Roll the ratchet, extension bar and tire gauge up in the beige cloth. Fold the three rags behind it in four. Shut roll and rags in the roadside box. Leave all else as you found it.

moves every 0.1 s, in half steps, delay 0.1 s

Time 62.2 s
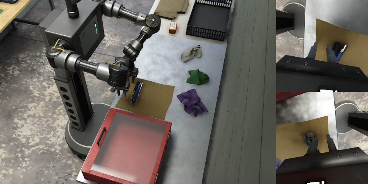C550 R465870550500600500405500531030e469767499 L479880591500600500595500469031e518784628

R499538508
R500528504
hold
R500504500
hold
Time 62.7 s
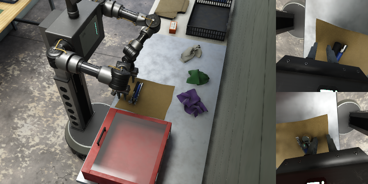C550 R465879552500600500405500531030e470776502 L479879591500600500595500469031e518784628

hold
R500508500 L498508500
R498516500500500500497 L498516500500500500497
R498522500 L498522500
R498524500 L500524500
R498520500 L500520502
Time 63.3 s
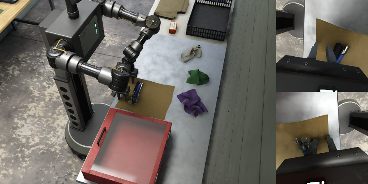C550 R465882552500600500405500530029e470778502 L478882591500600500595500469028e518787628

R498512502 L500512500
R500506502 L500506500
R500504500 L498504500
hold
hold
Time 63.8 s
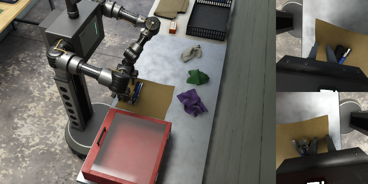C550 R465885552500600500405500530027e469781502 L478885591500600500595500469027e517789629

R504502498500500500495 L502504500500500500495
R506502499500500500490 L504504498500500500490
R506502499 L506504499
R506502499500500500490 L506504499500500500493
R506502497500500500494 L506504499
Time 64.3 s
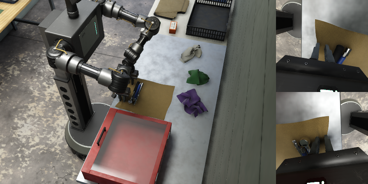C550 R465885552500600500405500530015e469781502 L479885591500600500595500469012e517789629

R506502497500500500492 L506504497500500500497
R506502497 L508504497
R506502497500500500495 L508504499500498500495
R506502497 L508504499
R506502497 L506504499
